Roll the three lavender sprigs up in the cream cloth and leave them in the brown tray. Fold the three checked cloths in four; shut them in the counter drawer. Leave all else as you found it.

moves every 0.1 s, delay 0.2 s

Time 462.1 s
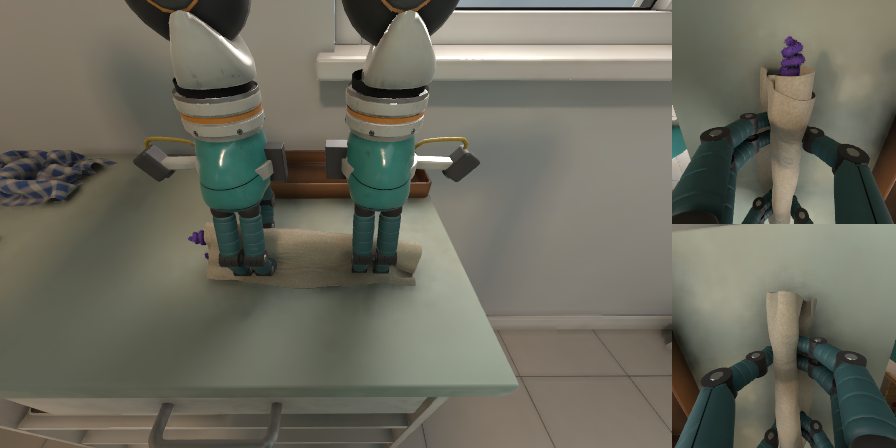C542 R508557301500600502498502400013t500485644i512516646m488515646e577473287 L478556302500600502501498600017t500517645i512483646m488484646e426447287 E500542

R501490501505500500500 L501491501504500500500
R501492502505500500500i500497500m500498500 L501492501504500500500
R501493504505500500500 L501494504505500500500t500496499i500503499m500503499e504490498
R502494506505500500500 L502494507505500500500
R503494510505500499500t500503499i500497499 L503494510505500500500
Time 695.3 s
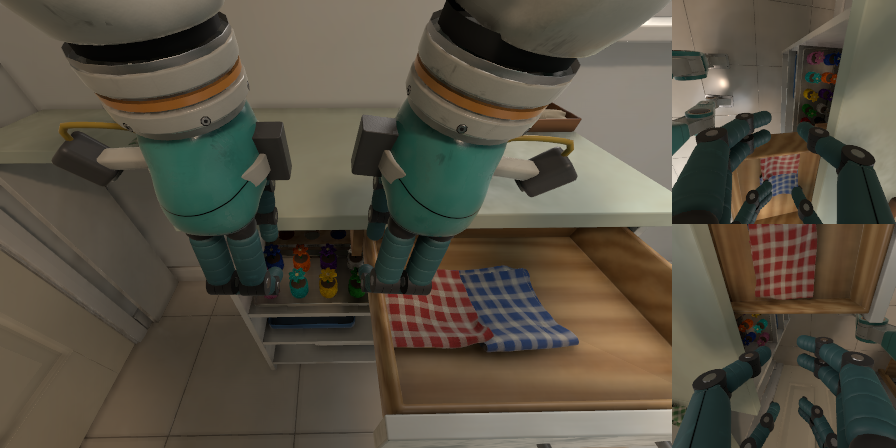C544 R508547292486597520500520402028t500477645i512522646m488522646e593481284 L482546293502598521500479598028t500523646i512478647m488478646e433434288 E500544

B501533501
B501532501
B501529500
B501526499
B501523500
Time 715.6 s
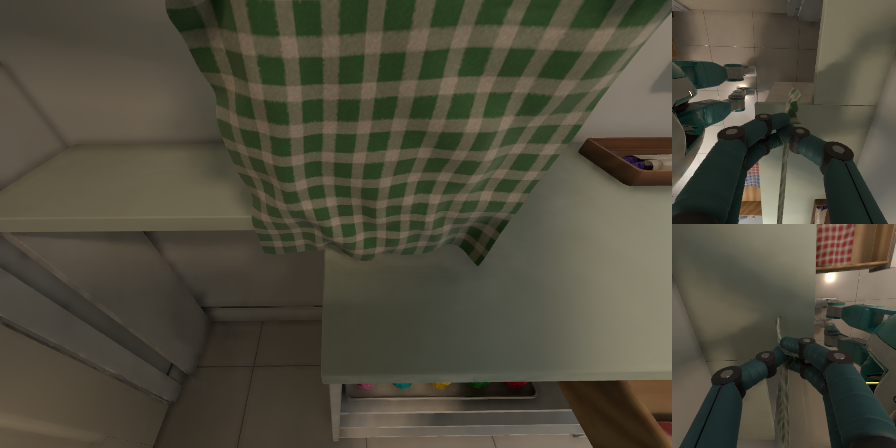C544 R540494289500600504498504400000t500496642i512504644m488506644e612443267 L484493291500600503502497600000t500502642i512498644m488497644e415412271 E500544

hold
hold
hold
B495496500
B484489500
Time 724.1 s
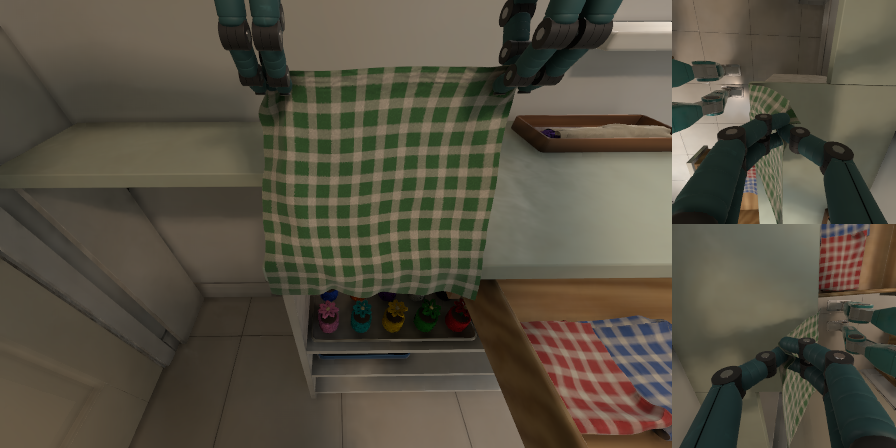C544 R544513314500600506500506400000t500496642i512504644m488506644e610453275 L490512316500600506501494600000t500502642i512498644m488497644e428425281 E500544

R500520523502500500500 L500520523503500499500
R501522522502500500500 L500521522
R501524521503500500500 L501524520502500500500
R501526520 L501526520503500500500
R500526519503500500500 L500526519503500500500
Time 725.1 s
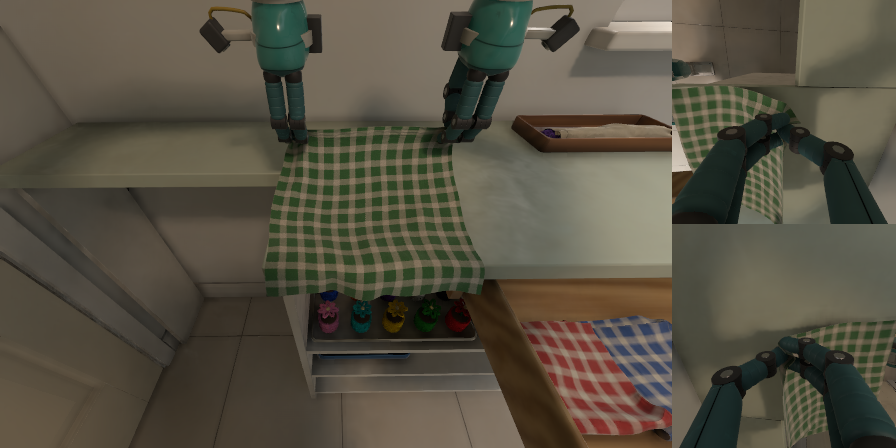C544 R544537337500599514500514401000t500496642i512504644m488506644e601467280 L490536338500599514501486599000t500502642i512498644m488497644e437445288 E500544

R501508513504500500500 L501508513504500500500
R500507512504500500500 L501507512505500500500
R500506510504500500500 L500506510504500500500
R500504508503500500500 L500504508503500500500
R500502506503500500500 L500502505503500500500
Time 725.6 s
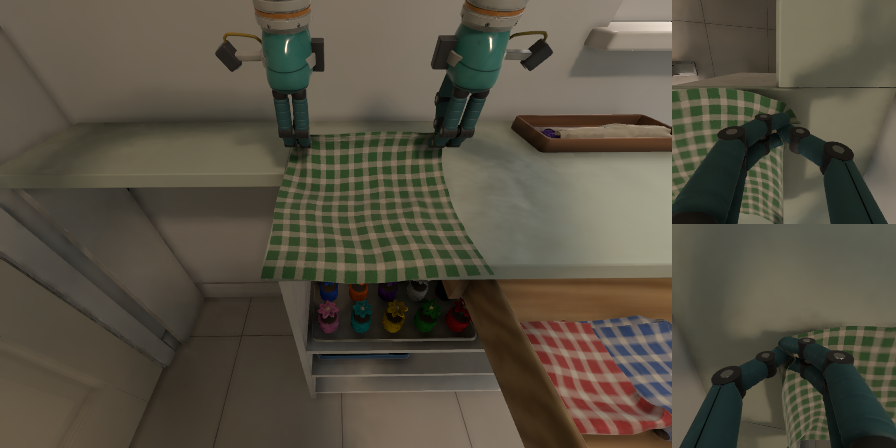C544 R544542344500598521500521402000t500496642i512504644m488506645e598469281 L490541346500598521501479598000t500502642i512498644m488497644e440449289 E500544

L500501503
hold
hold
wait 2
R500500503 L500500503
R500500506501500500500 L500500506501500500500
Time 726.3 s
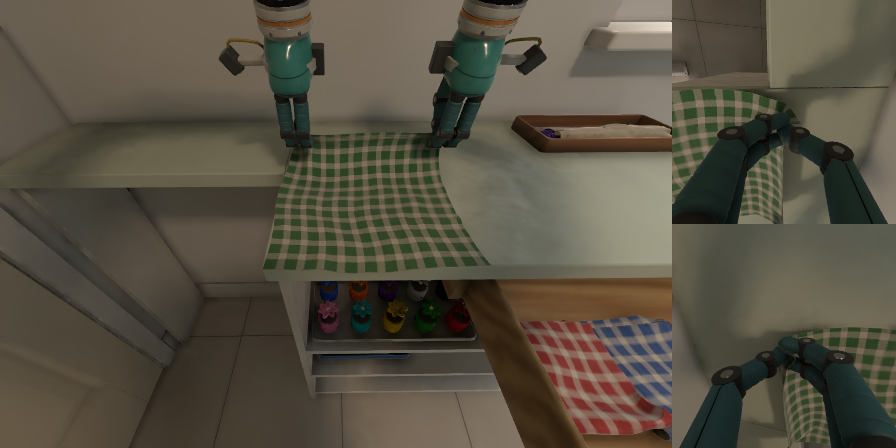C544 R544542346500597524500524403000t500496642i512504644m488506645e598470281 L490541348500597524501476597000t500502642i512498644m488497644e441451289 E500544

R500500508502500500500 L500500507502500500500
R500500508502500500500 L500500507502500500500
R500500506502500500500 L500500506502500500500
R500500504 L500500505
R500499500 L500498501
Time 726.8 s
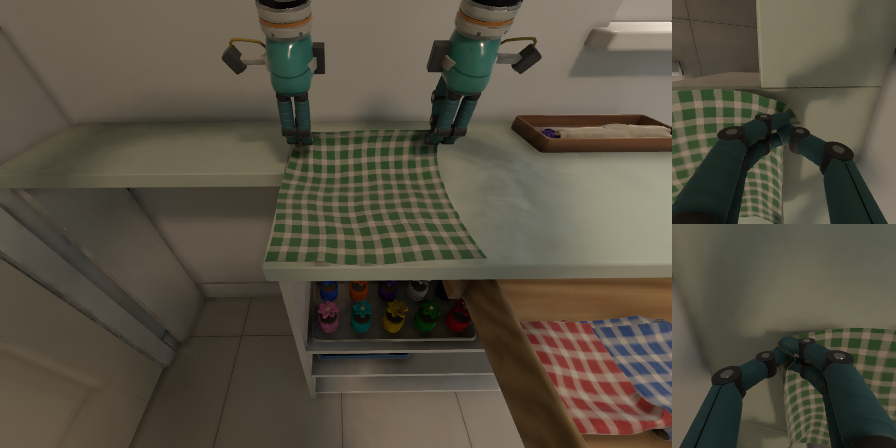C544 R544542349500596527500527404000t500496642i512504644m488506645e596471282 L490541351500596527501473596000t500502642i512498644m488497644e442452289 E500544

R500497497 L500497496499500500500
R500495494499500500500 L500495493
R500494491 L500494492499500500500
R500492489 L499492490e496487499
R500490488 L500490488e495484498
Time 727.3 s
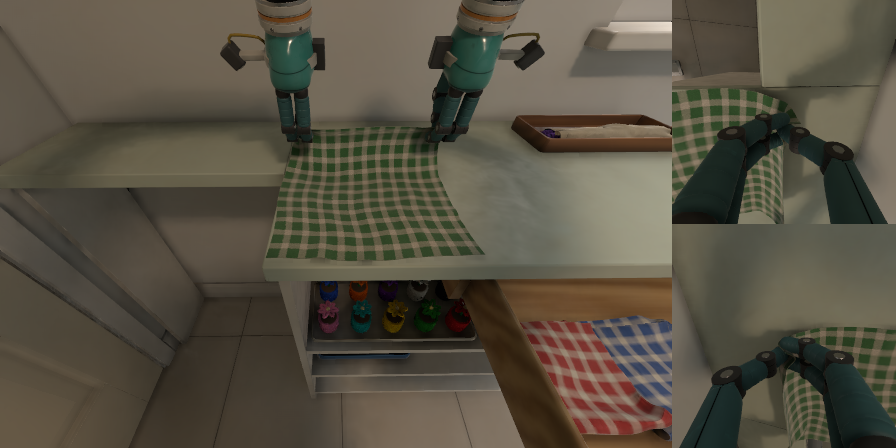C544 R544541348500596526500526404000t500496642i512504644m488506645e597470282 L490540350500596527501473596000t500502642i512498644m488497644e442450289 E500544

R500488486 L500488485e493483497
R500486484 L499487484
R500487482501500500500 L500487482501500500500
R500489481 L500488481
R500491481502500500500 L500490481501500500500
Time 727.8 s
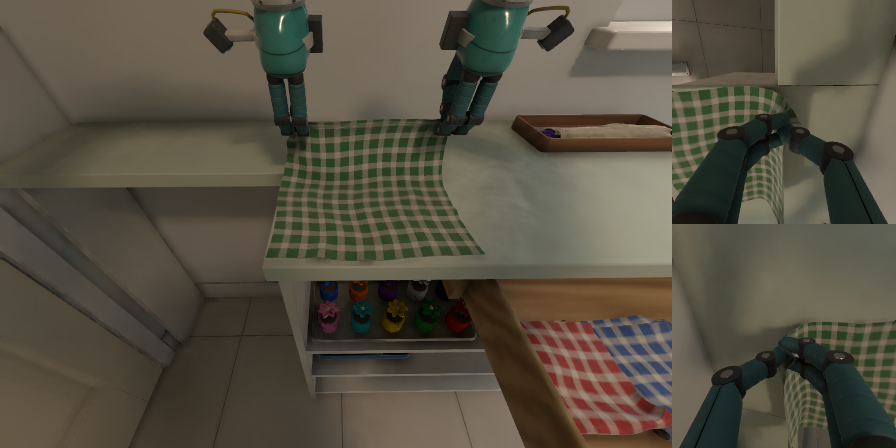C544 R539538340500596527500527404000t500496642i512504644m488506645e597470279 L485537342500596527501473596000t500502642i512498644m488497644e433446287 E500544

R500492481503500500500 L500492480502500500500
R500493479503500500500 L500493479504500500500
R500494477504500500500 L500494478505500500500
R500496477505500500500e512494492 L500495477505500500500
R500498478506500500500 L500497477505500500500t500487493
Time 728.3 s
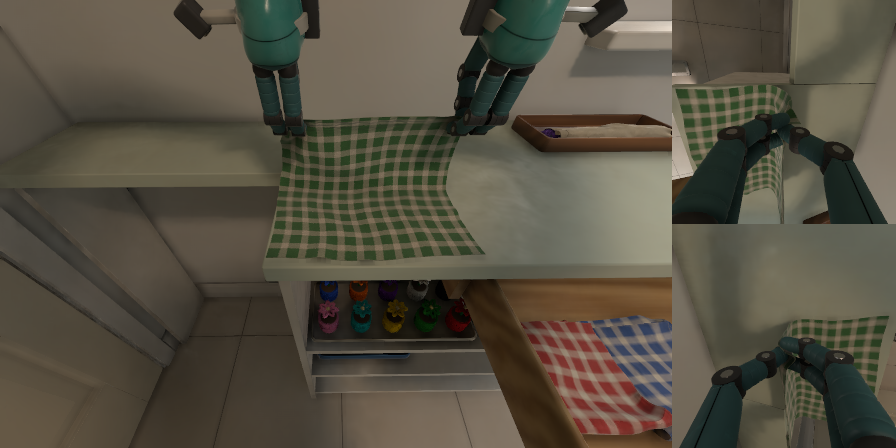C544 R539533329500595532500532405000t500496642i512504644m488506645e604467275 L485532331500595532501468595000t500501642i512498644m488497644e430437284 E500544

R500501478506500500500 L500502477505500500500e502490496
R501507477505500500500 L500507477506500500500e505495498
R500511477506500500500 L500511477506500500500e505501501
R500516478506500500500 L500515478506500500500i500512494e505508504
R500517480506500500500 L499517480506500500500m500511495e506512506
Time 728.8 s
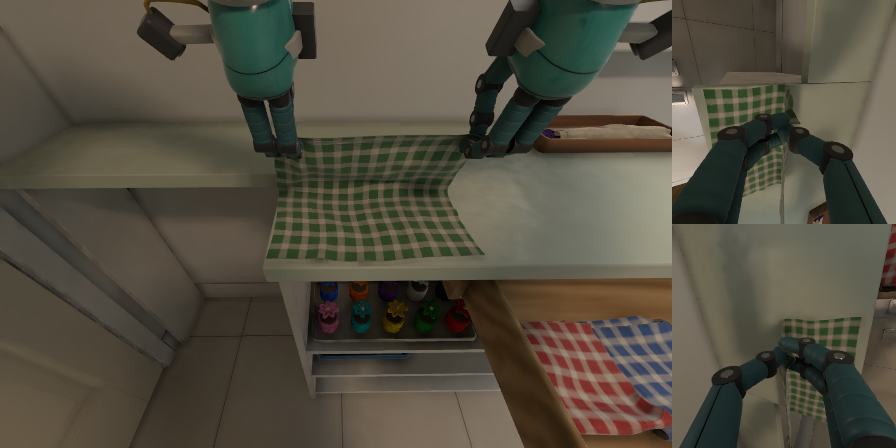C544 R544531317500591542500542409000t500497642i512504644m488506645e615463272 L490530319500591542501458591000t500501642i512498645m488496644e435427283 E500544

R500516483506500500500 L500516482506500500500
R500516485505500500500 L500516485505500500500
R500515488504500500500 L500515487504500500500
R500517489503500499500i500489495 L500516488504500500500
R500518489503500499500 L500517489504500500500
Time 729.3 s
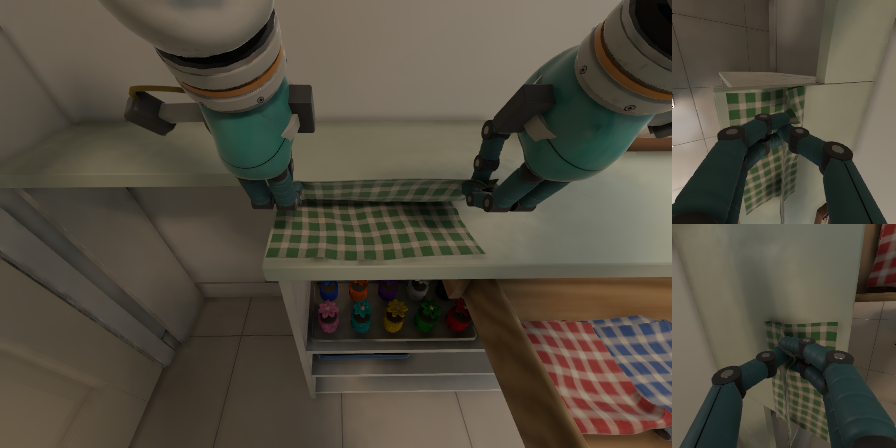C544 R539542307500586552499552414000t500497642i512504644m488506645e612474269 L485542309500586552501448586000t500501642i512498645m488496644e433437285 E500544

R500516491504500500500 L500516491503500500500e508516504
R500515492503500500500 L500515492502500500500e508514503
R500512494502500500500m500488495 L500513494502500500500e505513502
R500510496 L499510497t500487493e503511502
L500505498
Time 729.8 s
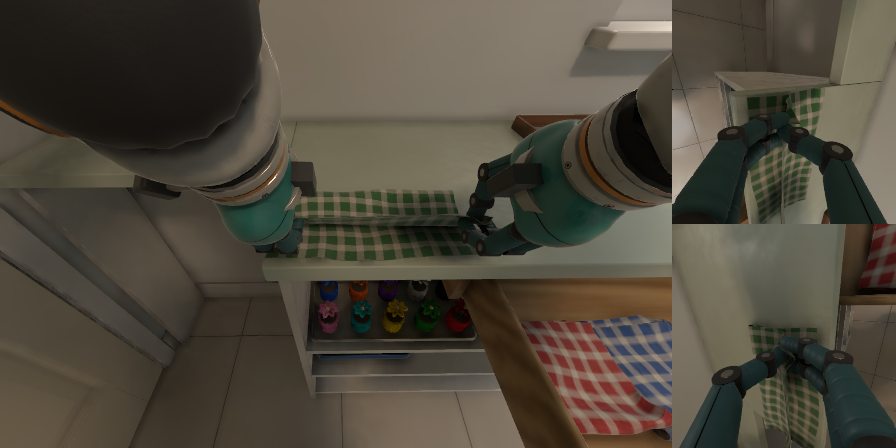C544 R539551302500582557500557418000t500497642i512504644m488506645e611482267 L485550304500583556501444583000t500501642i512498645m488497645e437447288 E500544

Rt500513493
R500499501501500500500 Li500513493m500512494
R500500500
Rm500487494
hold
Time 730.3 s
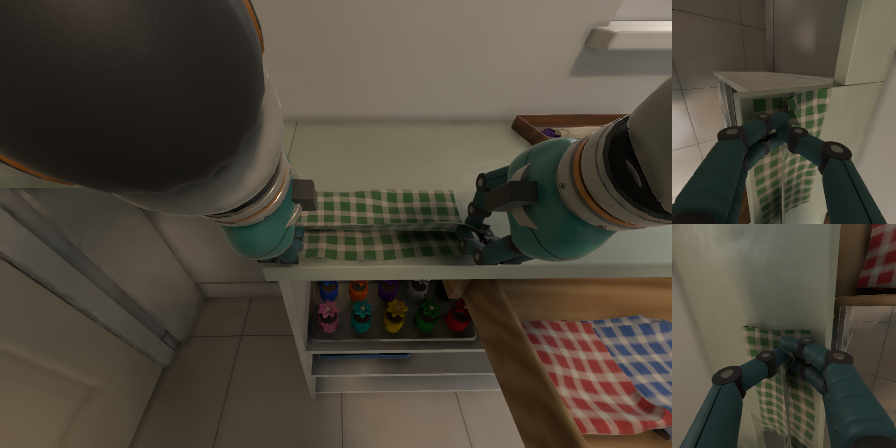C544 R539553301500582557500557418000t500497642i512504644m488506645e611484266 L485552303500582557501443582000t500500642i512497645m488496645e438449288 E500544

hold
R500502499 L500502499
R501504499499500500500 L500504497
R502506499 L501506496499500500500
R502506499498500500500 L502506495
R501505499498500500500 L501505496498500500500
R501503500498500500500m500488494 L501503497497500500500
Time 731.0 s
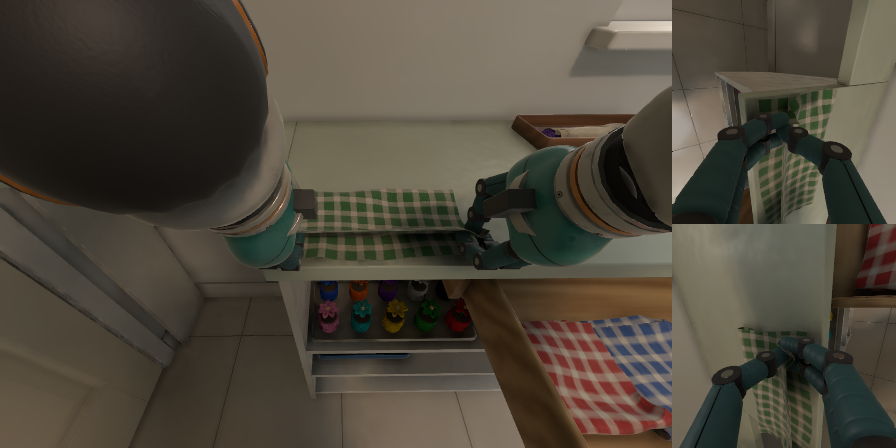C544 R540555301500582557500557418000t500497642i512504644m488506645e611485266 L486554302500583556501444583000t500500642i512497645m488496645e438451288 E500544

R501501501497500500500t500508496i500493497m500492496 L500500500497500500500t500493496i500508496m500507497
R500499503497500500500t500497501i500502500m500501500 L500499503497500500500t500503501i500499499m500499500
R500498504496500500500t500488503i500510502m500509501 L500498505496500500500t500515503i500488501m500489502
R500498505495500500500m500508501 L500498505496500500500t500512504i500492502m500493502
R500497505496500500500t500483503i500515502m500513502 L500498504496500500500t500523504i500483502m500484502
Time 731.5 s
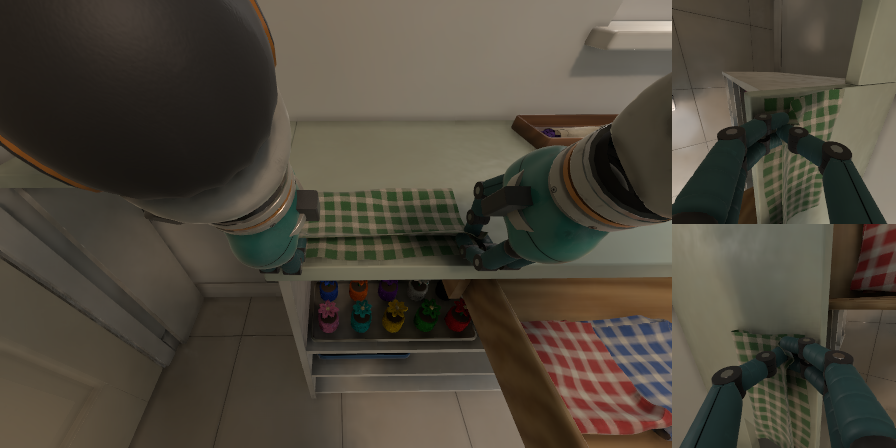C544 R540556301500585552500552415000t500495642i512505645m488507645e612484266 L486555302500586552501448586000t500501642i512497645m488496645e438451288 E500544

R500497502497500500500t500494501i500506501m500505501 L500498502496500500500t500509502i500493501m500494501
R500498498497500500500t500494500i500507500m500506500 L500498498497500500500t500509500i500491500m500491500e500494499
R500499493t500497500m500504500 L500499493t500501500i500497500m500497500e502496499
R500500488499500500500t500496500i500504500m500504500 L500499488499500500500t500504500i500496500m500495500e502499499
R500500484499500500500t500496500i500504500m500504500 L500500485499500500500t500503500i500497500e501500500
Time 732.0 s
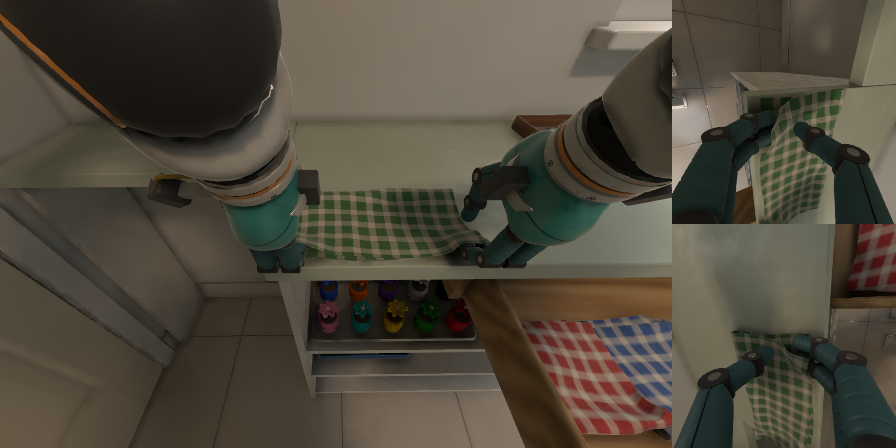C544 R540555302500589546500546411021t500480645i512518647m488518646e611481267 L486554302500589546501454589021t500520646i512482647m488482647e436448288 E500544

R500500486498500500500m500503500 L500500485498500500500t500503500i500496500m500496500e501500500
R500499489498500500500t500497500i500504500m500504500 L500499489498500500500t500503500e500498500
R500494494497501500500 L499494494497500500500t500503500i500497500m500497500e498492499
R500490498495501500500t500497500i500503500m500504500 L500489498495500500500t500503500i500497500m500497500
R499484500493500500500 L500484500493500500500t500503500i500497500m500497500
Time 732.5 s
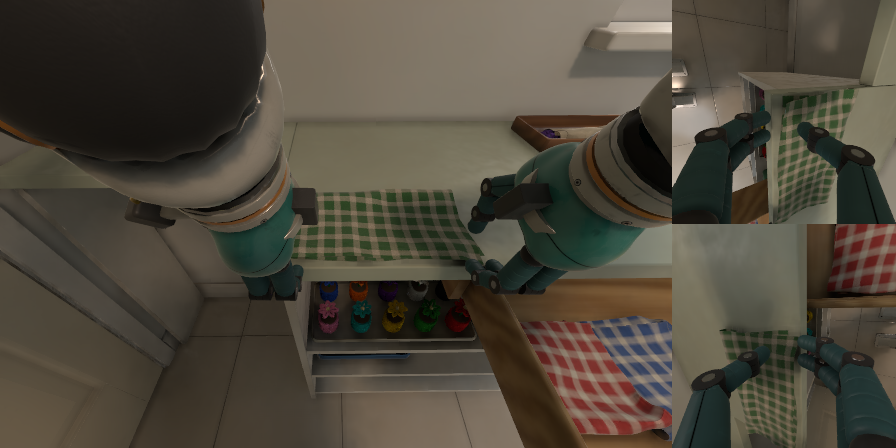C544 R545551296500590544500544410031t500475645i512524647m488523647e617478267 L491550296500590543501457590030t500524646i512477647m488477647e442444288 E500544

R499480501493499500500t500496500i500503500m500503500 L500480501493500500500t500503500i500497500m500497500
R500481500493500501500 L500481500493500500500t500503500i500497500m500497500
R500484500494500501500t500498500 L500485500494500500500
R500491500m500501500 L501491501
hold
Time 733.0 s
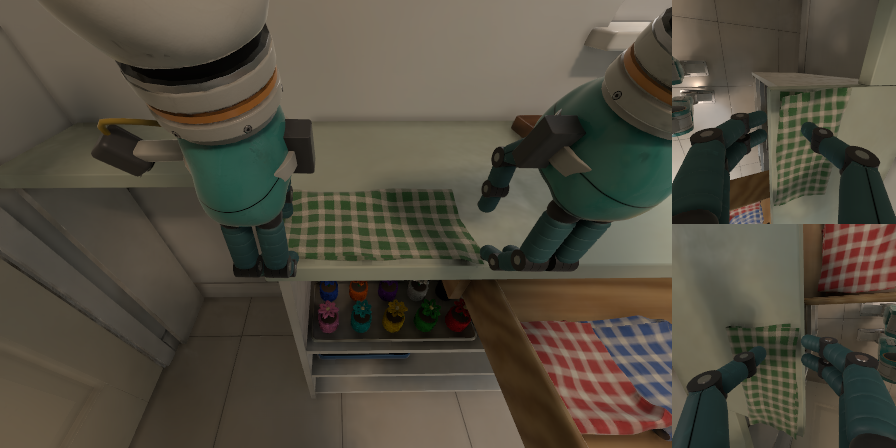C544 R545542295500595532499532405039t500471645i512527647m488527647e618470268 L491541295501595532501468595038t500528646i512473647m488473647e438434286 E500544

R500500500
hold
R500499500500501500500t500499500i500501500m500501500 Lt500501500i500499500m500499500
R498499499499503500500 L501499504499502500500
R496499498498505500500t500498500i500502500m500502500 L502498509498505500500t500502500i500498500m500498500e500494498
R494498498498507500500i500502500 L502498512498508501500
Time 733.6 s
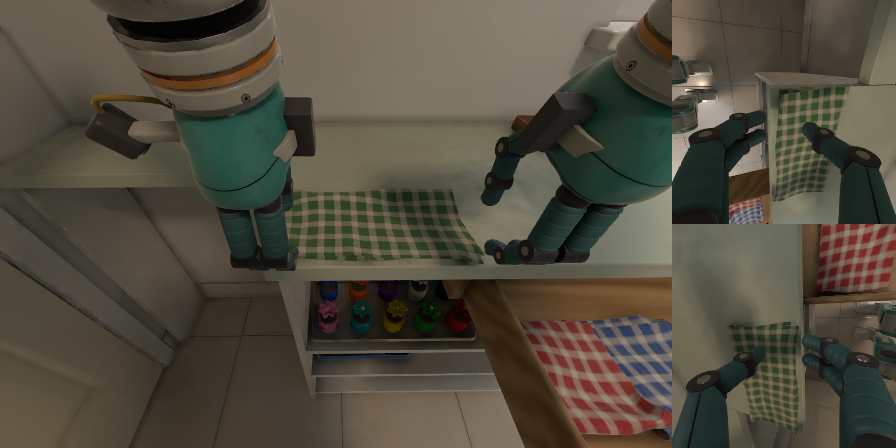C544 R545540295500595531498531405040t500471645i512528647m488528647e618468268 L491539296501595531501469595040t500529646i512472647m488472647e437432285 E500544

R493498498497510501500t500498500i500503500m500503500 L503498514498510501500t500502500i500497500m500497500
R492498498497512501500t500498500m500502500 L504498517497512500500
R491497497497513501500t500498500i500503500m500503500 L505497519496513500500t500502500i500497500m500497500
R490497497496514502500t500498500i500502500 L506497520496514501500t500502500
R489498497496514502500t500498500i500502500m500502500 L507497520496515501500t500503500i500498500
